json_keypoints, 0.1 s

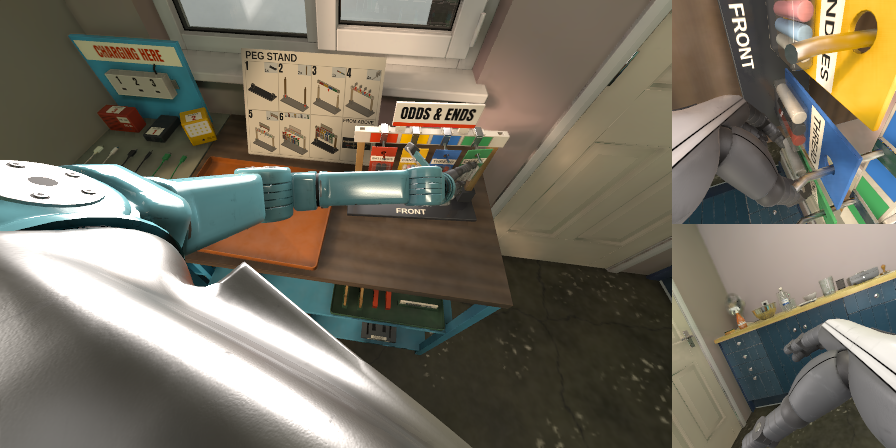R 232 -493 100, 93 16 -34, 25 -93 25, 96, tips 15 -12 123, 21 106 124, 4 106 125. L 654 77 151, 95 -31 3, -4 -2 100, 30, tips 15 -16 124, 15 -77 125, 6 -45 67. Base. Head 38 55. Camera 108 44 602, 45 35 -82, 62 -79 0
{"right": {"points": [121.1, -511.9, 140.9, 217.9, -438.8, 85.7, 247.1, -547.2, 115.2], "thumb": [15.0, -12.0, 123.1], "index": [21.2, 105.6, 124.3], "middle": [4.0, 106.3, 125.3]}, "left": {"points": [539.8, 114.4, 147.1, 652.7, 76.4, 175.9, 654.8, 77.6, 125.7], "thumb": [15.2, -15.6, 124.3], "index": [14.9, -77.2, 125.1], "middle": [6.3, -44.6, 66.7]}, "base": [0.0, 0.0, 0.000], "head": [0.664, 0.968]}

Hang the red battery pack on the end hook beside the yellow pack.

{"right": {"points": [120.9, -512.0, 140.9, 217.7, -438.9, 85.7, 246.8, -547.3, 115.2]}, "left": {"points": [545.1, 129.9, 148.2, 652.2, 77.0, 169.0, 653.3, 77.1, 133.7], "thumb": [15.3, -21.0, 123.9], "index": [15.4, -72.6, 124.6], "middle": [6.3, -44.6, 66.6]}, "base": [0.0, 0.1, 0.000], "head": [0.662, 0.967]}
